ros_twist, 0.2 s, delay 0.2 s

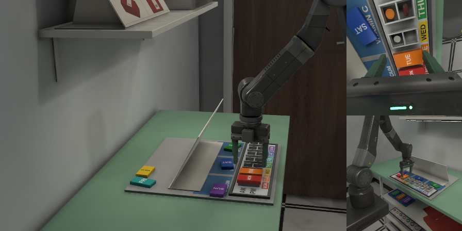R 476 28 59, 0 1 -100, -99 14 0, 79. Base. Camera 350 1448 645, 24 -93 -29, -97 -24 -3

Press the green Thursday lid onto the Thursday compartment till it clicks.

twist: {linear: {x: 0.061, y: -0.173, z: 0.002}, angular: {x: 0.06, y: -0.02, z: -1.22}}
gripper: {position: 0.079}
cmd_vel: {linear: {x: 0.000, y: 0.000}, angular: {z: 0.00}}
